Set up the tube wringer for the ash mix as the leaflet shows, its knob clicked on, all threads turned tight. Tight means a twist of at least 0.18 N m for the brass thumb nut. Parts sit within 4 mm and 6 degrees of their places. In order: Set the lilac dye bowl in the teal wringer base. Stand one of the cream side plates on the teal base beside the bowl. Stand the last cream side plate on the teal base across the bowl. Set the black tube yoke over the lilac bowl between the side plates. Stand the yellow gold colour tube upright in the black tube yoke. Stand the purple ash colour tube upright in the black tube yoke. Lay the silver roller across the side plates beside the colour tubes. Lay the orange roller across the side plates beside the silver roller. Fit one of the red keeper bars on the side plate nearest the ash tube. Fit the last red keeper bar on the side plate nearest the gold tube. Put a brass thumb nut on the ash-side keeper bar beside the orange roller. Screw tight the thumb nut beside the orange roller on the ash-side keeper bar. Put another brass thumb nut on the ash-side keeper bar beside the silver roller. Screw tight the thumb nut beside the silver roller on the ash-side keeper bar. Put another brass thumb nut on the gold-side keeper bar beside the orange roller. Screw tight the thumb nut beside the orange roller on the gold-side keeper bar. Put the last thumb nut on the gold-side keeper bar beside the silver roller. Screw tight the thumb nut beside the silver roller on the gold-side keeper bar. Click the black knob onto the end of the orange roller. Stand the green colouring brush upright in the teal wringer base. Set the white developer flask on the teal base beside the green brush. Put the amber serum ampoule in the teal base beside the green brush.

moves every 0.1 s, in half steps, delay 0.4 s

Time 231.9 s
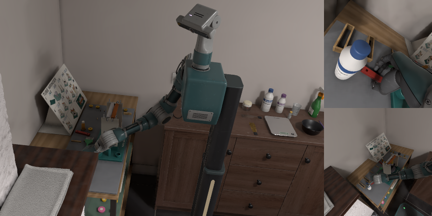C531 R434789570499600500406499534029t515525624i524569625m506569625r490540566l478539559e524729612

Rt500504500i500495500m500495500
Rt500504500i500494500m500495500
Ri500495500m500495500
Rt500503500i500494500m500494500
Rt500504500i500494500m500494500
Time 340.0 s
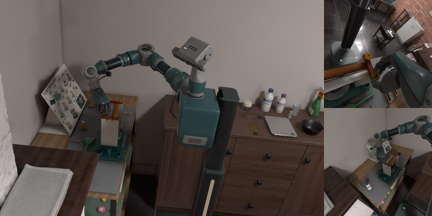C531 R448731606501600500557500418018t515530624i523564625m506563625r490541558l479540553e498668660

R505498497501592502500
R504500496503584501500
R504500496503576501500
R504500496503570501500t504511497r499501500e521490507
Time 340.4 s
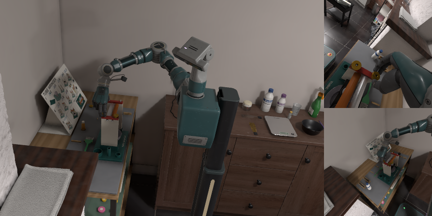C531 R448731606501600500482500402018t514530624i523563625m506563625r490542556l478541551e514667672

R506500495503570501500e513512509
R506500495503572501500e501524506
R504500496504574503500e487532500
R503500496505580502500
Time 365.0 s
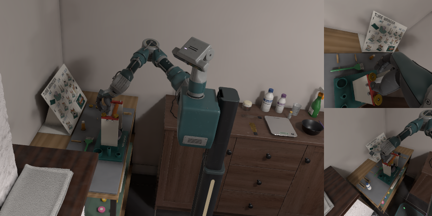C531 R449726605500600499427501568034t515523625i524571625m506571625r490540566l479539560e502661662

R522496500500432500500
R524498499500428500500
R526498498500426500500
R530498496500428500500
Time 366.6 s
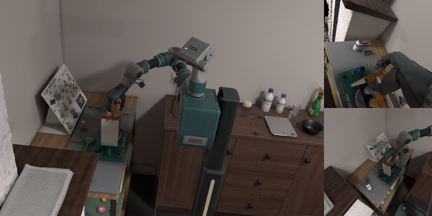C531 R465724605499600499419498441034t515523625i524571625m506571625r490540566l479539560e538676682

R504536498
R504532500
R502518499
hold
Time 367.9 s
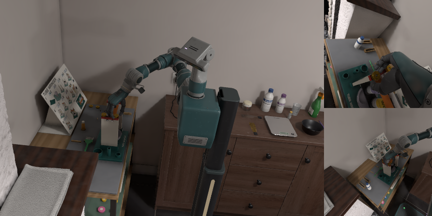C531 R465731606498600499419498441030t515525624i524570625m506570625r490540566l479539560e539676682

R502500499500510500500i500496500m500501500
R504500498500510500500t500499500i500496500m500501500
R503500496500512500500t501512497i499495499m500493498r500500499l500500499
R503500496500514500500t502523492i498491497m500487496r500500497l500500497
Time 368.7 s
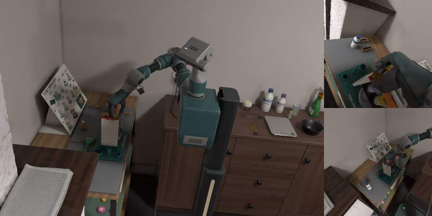C531 R465731606499600499413498450018t515530624i524563625m506565625r490540565l479539559e538677682

R501498497500514500500t507531487i498487495m500484493r500500497l500500498
R503498496500514500500t508533485i498485495m500483492r500500497l500500498
R501500497500510500500l500500498
R502498499501506502500i497486495r500501498l500501498
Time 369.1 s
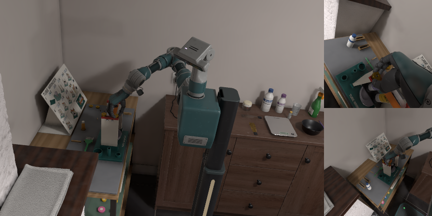C531 R465731605499600499409499458017t513531624i524562625m506565625r490540562l479539556e537676682

R502498499501506502500m498482492r499501498
R501498497500506500500t503529487i497489496m499484493l500501499
Rt504532485i498488495m499482492r499501499l500501499
R501500497500506500500
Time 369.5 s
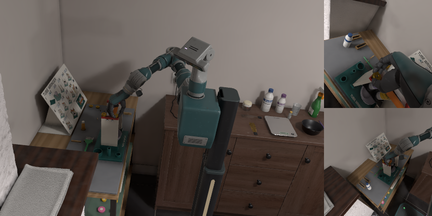C531 R465731605499600499406498466015t516532624i524560625m507565625r491540558l479540553e536676682

R504500498500510500500r500501499l500501499
R504498498500512500500r500502499
R501498497500514500500
R501498497500514500500
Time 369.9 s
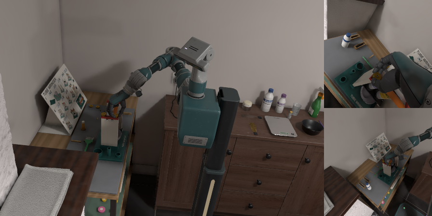C531 R465731605498600499405498469015t516533624i524560624m506565625r490541557l478541551e536676681

R503500496500514500500
R502500499500514500500
R502498499500510500500
R502498499502508499500
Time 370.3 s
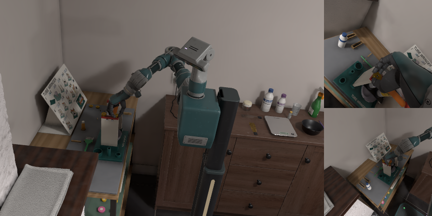C531 R465731605498600499403498478014t516533624i524559624m505565625r490543556l478542551e534675681

R503500496502506499500t504531486m500481491
R503500496500506500500
hold
R502498499500506500500
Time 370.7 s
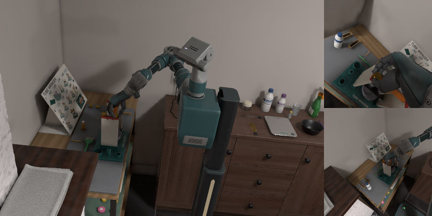C531 R465731605498600499401498486014t515533624i524559624m505565625r490543556l478542551e533675681

R501498497500506500500
R501498497500506500500
hold
R502498499500504500500
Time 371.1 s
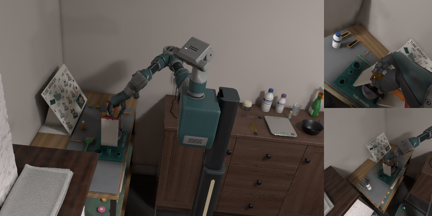C531 R465731605498600499401498489015t515533624i524559624m506566625r490543556l478542551e532674680

R501498497500506500500
R501498497500506500500t506531485i498490496m499479490e496494496
R501498497500506500500e500492500
R504500498500506500500
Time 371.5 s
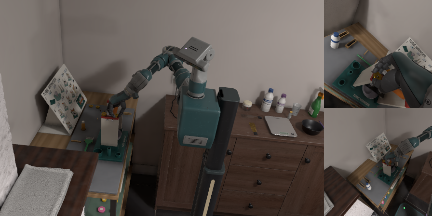C531 R465731605499600499400498492015t514533624i524559624m506566626r490543556l478542551e531674680

hold
R503498496502504499500t507532485
R501498497502506499500
R501498497500506500500
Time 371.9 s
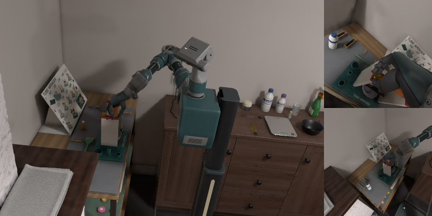C531 R465731605498600499400498496015t514533623i524559624m508566626r490543556l478542551e530673680

R504498498500506500500
R504498498500506500500t509532485m497478489
R501498497500506500500
R503498496500498500500
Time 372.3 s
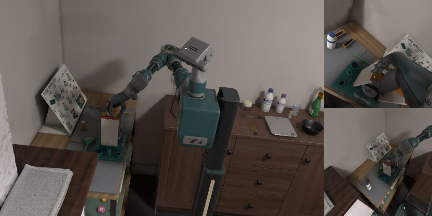C531 R465731605499600499400499499015t513533623i524559624m508566626r490543556l478542551e528672679

hold
hold
R502498499
hold
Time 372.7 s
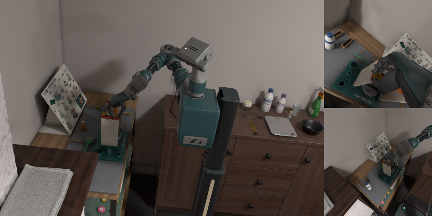C531 R465731605499600499400499502014t515533623i524559624m505566625r490543556l478542551e528672679

Rt503517494i499495498m501489495
Rt500501500i500499500m500499500
Rt500499500i500501500m500501500
Rt500499500i500501500m499501500
Rt501499500i500502500m499502500
Rt501498500i500503500m499502500
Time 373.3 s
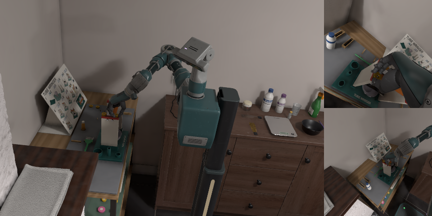C531 R465731605499600499400499500015t515533623i524559624m505566625r490543556l478542551e528673679

Rt500492500i500508501m500506500r500498503l500499503
Rt500493500i499509501m501504500r500499503
Ri499506501m502501500r500498506l501498506
Rr500499504l500499503
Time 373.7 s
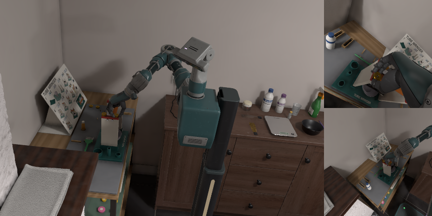C531 R465731605499600499400499500020t515530624i525562624m504569626r490543556l478542551e528672679

R503494496m501498500
R503486496r500500502l500500502
R503478496r500500502
R501472497r500500502
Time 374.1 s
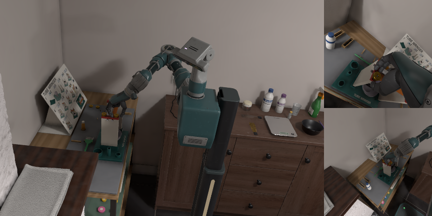C531 R465731605499600499400499500033t515523624i524570625m506572626r490541561l478540555e528672679

R502476499r500500502l501500502
hold
hold
Rr500499501
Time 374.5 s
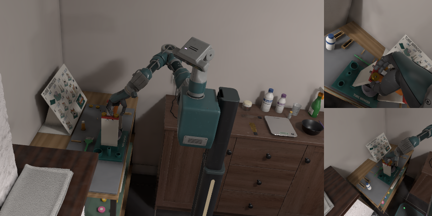C531 R465728605499600499400499500033t515523624i524571626m506571626r490541564l478540558e529672679

Rl500499500
R495496507499506498500t500499501i500501500m500501500
R480492526496516497500
R461488551493528495500
R445488573492538493500
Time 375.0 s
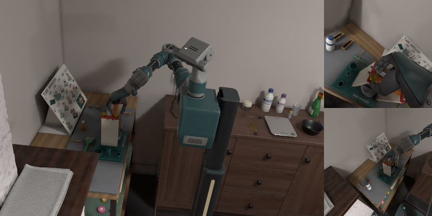C531 R465726605499600499400499500033t515523624i524571626m506571626r490540566l479540559e529671679

R434492587494544492500
R432498597494548492500e500498500
R434510600496548493500e492498497
R437522601500544496500e487498496
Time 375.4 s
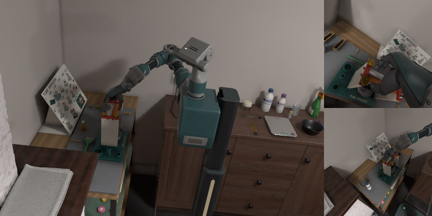C531 R459724613501600495401502514035t515522625i524572626m506572626r490540566l478539559e531672680

R441534601503540496500
R446540601504540500500
R453546602504538500500
R459552601506534499500
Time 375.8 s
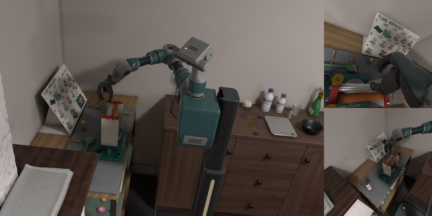C531 R445725634505599490412509546035t515522625i524572626m506572626r490540566l478539559e530672680

R464556601507530501500e473510491
R467560599508528503500e472508489
R471562598508526503500
R477568597505522502500
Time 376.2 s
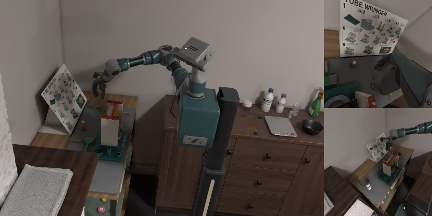C531 R434734656504599490428510569035t515522625i524572626m506572626r490540566l478539559e526673678

R485574595506518504500
R491578594506516504500
R493578589506514504500e465534484
R493576584506512504500e461532477
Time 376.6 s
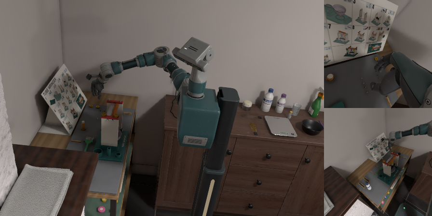C531 R427747677502600493444507582035t515522625i524572626m506572626r490540566l478539559e520675676

R495568574506508504500
R496558563506506504500
R498544548504506503500
R498534537504506503500
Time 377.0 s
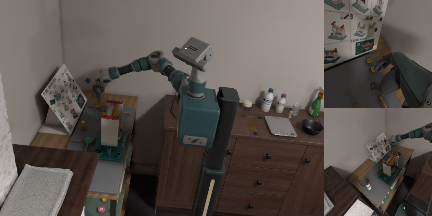C531 R424761695501600496453504588035t515522625i524572626m506572626r490540566l478539559e514681674

R500520522
R502508508
hold
hold
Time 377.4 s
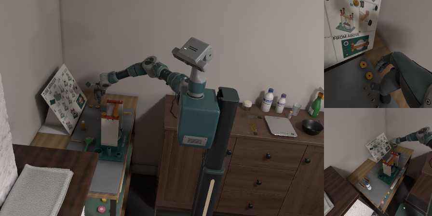C531 R423775711499600499458501591035t515522625i524572626m506572626r490540566l478539559e508689670

hold
R503498496
R502506495
R499522494
R499534494
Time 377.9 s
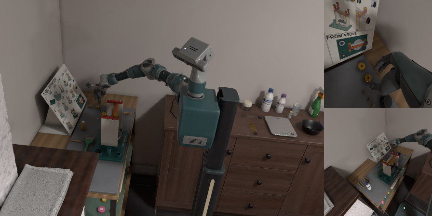C531 R423777713498600500459499591035t515522625i524572626m506572626r490540566l478539559e506692668

R500538496
R503536496
R503530496
R504520496
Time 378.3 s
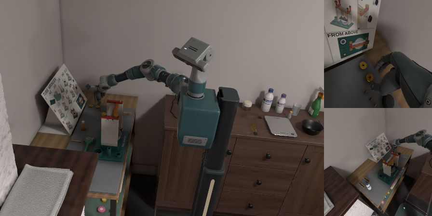C531 R422780713498600500459499591035t515522625i524572626m506572626r490540566l478539559e505693668

R504508496500500500500
R503498496
hold
hold
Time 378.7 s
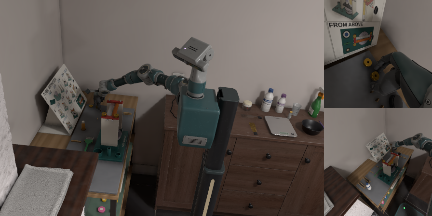C531 R422788713498600500459499591035t515522625i524572626m506572626r490540566l478539559e502699664

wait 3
R503494496
hold
R504496496
hold
Rt500504500i500497500m500497500
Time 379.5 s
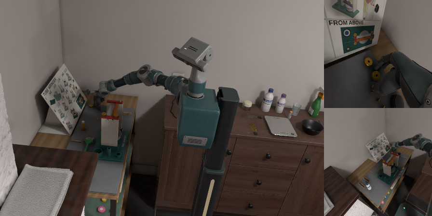C531 R422789713498600500459500591035t515522625i524572626m506572626r490540566l478539559e502700664

Rt500507500i500495500m500494500
Ri500495500
Rt500506500i500494500m500494500
Rt500505500i500494500m500494500
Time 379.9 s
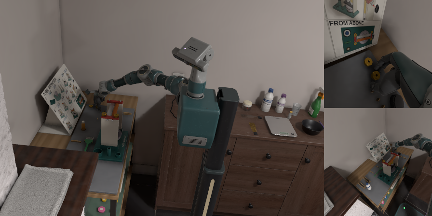C531 R422788713498600500459500591035t515522625i524572626m506572626r490540566l478539559e502700664

Rt500500499i500497500m500499500
Rt500506498i500498499m500498498
Rt501512496i499497498m500496497r500500497l501501498
R503496496t501515496i499495498m500494497
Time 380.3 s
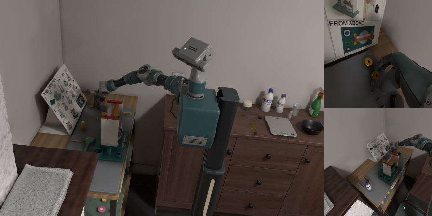C531 R422788713498600500459500591022t515529625i524566626m506566626r490540566l478539559e502699664

R504484498i499494498r500500497l501501497
R504470498t501512497r500500497
R505462497r500500497l500500498
R505462497r500500497l500500498e504476507
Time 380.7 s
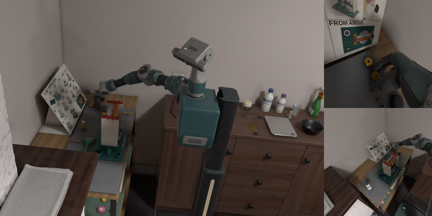C531 R422788713498600500459500591020t515529624i524564625m506564625r490540565l479539559e502700664

R503474496
Rt502512497r500501497l500501498
hold
Rr500501498l500501498
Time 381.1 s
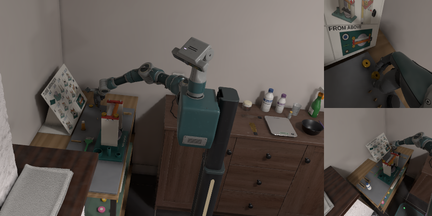C531 R422785713498600500459500591019t515530624i524564625m506564625r490540562l479540556e504696666

R504494496502496499500
R509476482505486497500r500501499l500501498
R513454464510472493500
R518430446517456489500e556462539
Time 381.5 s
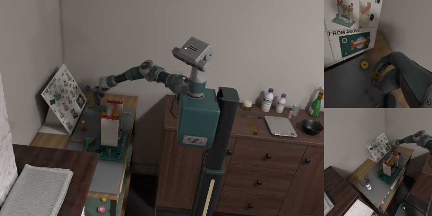C531 R422781713498600500459500591019t515530624i524564625m506564625r490541558l478541553e504694667

R519414432520444486500r499501499
R522404424521436485500
R527402419521432485500
R533406418519430484500
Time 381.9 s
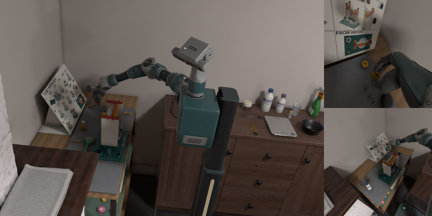C531 R423777710501600503450497587019t515530624i524564625m506564625r490541557l478542551e508689670

R540412419514428484500
R546418418508426485500
R552424420504426487500
R556430420500426487500
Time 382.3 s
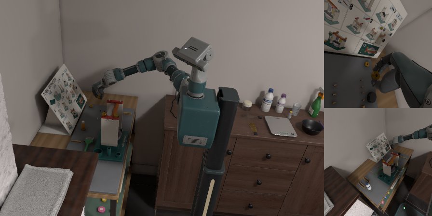C531 R428758696505598521418492556019t515530624i524564625m506564625r490542556l478542551e523681678

R558436424497426486500
R556444429496426484500
R553452437495426487500
R549462446495424489500
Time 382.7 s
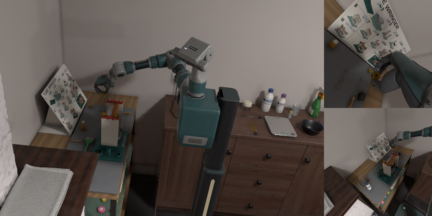C531 R436740680500595532400498507019t515530624i524564625m506564625r490542556l478542551e540680683

R546470454493424490500
R542476463493426490500
R538482469494426492500
R537488475494424492500
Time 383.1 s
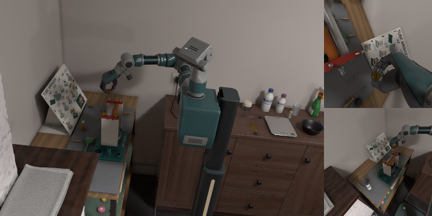C531 R448728665493595530411507455019t515530624i524564625m506564625r490542556l478542551e550682684

R533490477494424492500
R529492477495426489500e464480496
R522494478494426488500e453472495
R519494479495426485500e439468490
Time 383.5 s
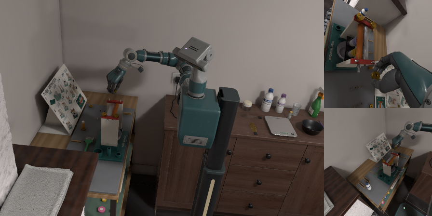C531 R456723657484596521447510416019t515530624i524564625m506564625r490542556l478542551e553683684

R516496478495428482500e433468487
R512496480498430483500
R508498480500434482500
R506500481500442482500
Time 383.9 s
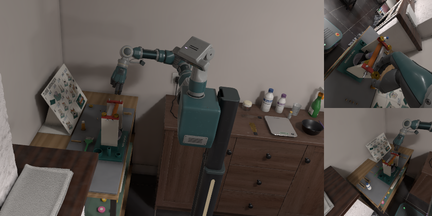C531 R462722653482598509499509400019t515530624i524564625m506564625r490542556l478542551e546679684

R504504485499454485500
R504518491500468491500
R506528495500482496500
R505522497
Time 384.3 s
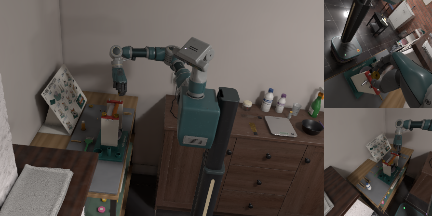C531 R465722648491600500549505413019t515530624i524564625m506564625r490542556l478542551e532673680

R504508498
hold
hold
hold
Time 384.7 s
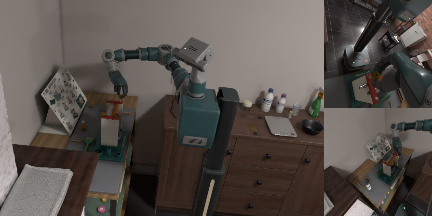C531 R465725647498600499569500427019t515530624i524564625m506564625r490542556l478542551e524672678

hold
R501500497
hold
R502500499
R502498499
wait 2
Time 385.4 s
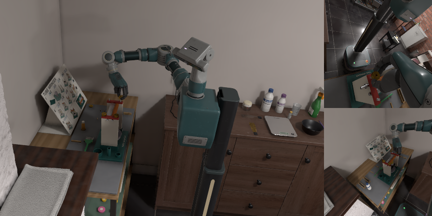C531 R466727647499600499570500428019t515530624i524564625m506564625r490542556l478542551e524673678

hold
R502500499
R502504499
R504508498
R504510498
R503510496e497498499
